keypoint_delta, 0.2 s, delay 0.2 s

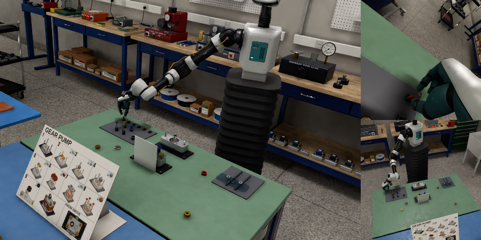R -256 853 1837, 0 100 0, -78 0 62, 6, tips 15 32 124, 16 62 125, 6 43 74, -10 40 66, -21 39 60. Base. Camera 905, 4 43 90, 100 -9 0

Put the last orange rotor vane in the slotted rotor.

R501518500505501499497501503t500499500i500500500m500500500r500500499l500500500 B500500500
